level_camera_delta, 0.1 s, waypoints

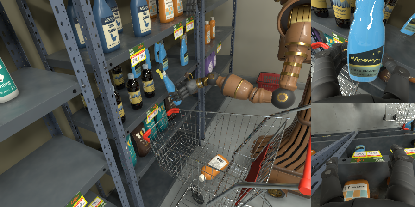R 229 241 1480, 0 100 0, -53 0 -85, 126, tips 0 -75 145, 23 74 147, 0 74 147, -23 74 147. L 30 602 1086, -93 32 18, 14 -13 98, 80, tips 0 54 145, 23 -42 147, 0 -44 146, -23 -44 146. Camera 1547, -7 52 85, 99 13 0

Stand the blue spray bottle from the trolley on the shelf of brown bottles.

R501500500500500500500 L514473542498509514486t500465496i500520497m500521497r500521497
